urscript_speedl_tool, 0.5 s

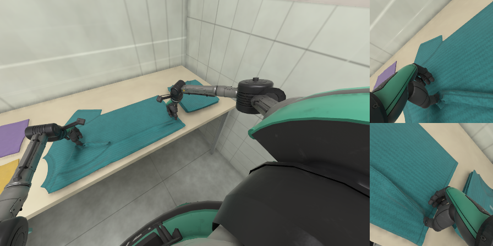R -54 547 543, 19 95 -26, -54 32 78, 35, tips 15 22 124, 21 72 126, 4 72 125, -12 72 121, -27 75 109. L -527 547 358, 0 100 0, 57 0 -82, 35, tips 15 -22 125, 21 -72 125, 4 -72 125, -13 -73 122, -27 -75 109. Base. Head -34 46. Camera 1381, 2 74 67, 100 -3 0

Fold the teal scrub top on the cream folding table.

speedl(in_tool([0.000, 0.061, -0.022, -0.37, 0.01, 0.00]), a=5) # right
rq_move(163) # right
set_thumb([0.000, 0.000, 0.000]) # right
set_index([0.000, 0.000, 0.000]) # right
set_middle([0.000, 0.000, 0.000]) # right
set_ring([0.000, 0.000, 0.000]) # right
set_little([0.000, 0.000, 0.000]) # right
speedl(in_tool([0.000, -0.047, -0.031, 0.16, 0.00, 0.00]), a=5) # left
rq_move(162) # left
set_thumb([0.000, 0.000, 0.000]) # left
set_index([0.000, 0.000, 0.000]) # left
set_middle([0.000, 0.000, 0.000]) # left
set_ring([0.000, 0.000, 0.000]) # left
set_little([0.000, 0.000, 0.000]) # left
set_base([0.000, 0.000, 0.000])
set_head([0.00, 0.00])
